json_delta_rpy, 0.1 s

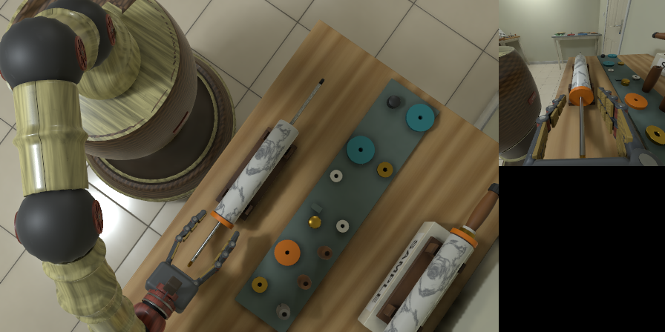R 412 -155 73, 3 93 -38, 100 -3 0, 68. Base. Camera 467 -99 1352, -6 7 -100, 83 56 -1

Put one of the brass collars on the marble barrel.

{"arm": {"position": {"x": 1.2, "y": -6.4, "z": 13.5}, "rotation": {"roll": -1.0, "pitch": -0.1, "yaw": 0.5}, "grip": 0.32}}
